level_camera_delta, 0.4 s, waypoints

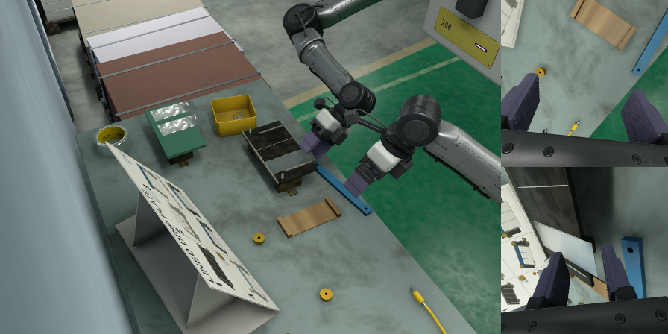R 149 874 894, -64 71 -31, 64 71 31, 39. L 228 725 655, -39 92 4, 64 25 73, 94. Base. Camera 1806, -1 72 69, 100 1 0

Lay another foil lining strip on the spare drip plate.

R510486510500500500501 L500500500 B500500500
